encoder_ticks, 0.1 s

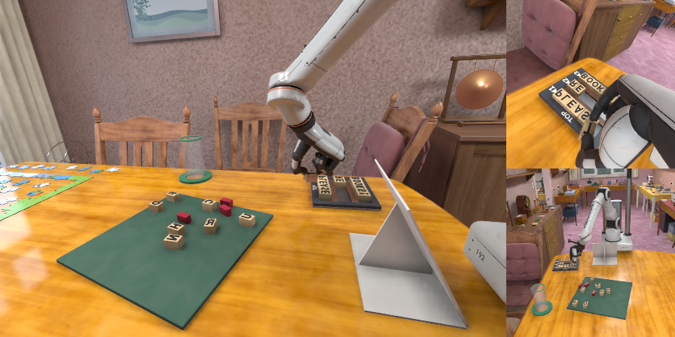R joints 26 27 106 -59 75 139, 469 -360 89, 20 -24 -95, -92 -39 -10, 17, tips 24 40 155, 25 90 157, 9 64 89, -14 60 79, -31 60 72. Torso joints 578. Base. Camera 471 361 376, 23 -91 -35, -97 -23 -4
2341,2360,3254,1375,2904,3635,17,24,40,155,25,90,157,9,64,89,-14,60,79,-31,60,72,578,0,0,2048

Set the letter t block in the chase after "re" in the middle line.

2414,2368,3248,1379,2930,3654,2,25,56,148,28,75,150,9,64,89,-15,61,79,-31,60,72,578,0,0,2048
